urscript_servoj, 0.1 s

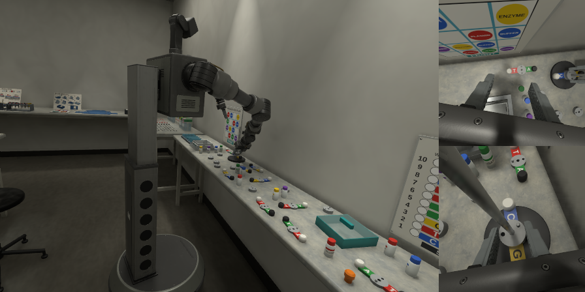R joints 72 5 -116 62 -18 9 -106, 592 79 61, 13 65 -75, 98 -20 0, 41. L joints -61 143 33 89 -28 14 -63, 657 346 284, 36 -20 -91, -49 -87 0, 58. Torso joints 842. Base. Camera -413 -1085 467, 57 79 -24, 82 -56 9
servoj([1.2645, 0.0818, -2.0211, 1.0906, -0.3187, 0.1583, -1.8450]) # right
rq_move(161) # right
servoj([-1.0561, 2.5019, 0.5712, 1.5602, -0.4912, 0.2408, -1.0949]) # left
rq_move(121) # left
set_torso([0.842])
set_base([0.000, 0.000, 0.0000])

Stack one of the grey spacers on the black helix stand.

servoj([1.2482, 0.0721, -2.0263, 1.0622, -0.3096, 0.1668, -1.8547]) # right
rq_move(174) # right
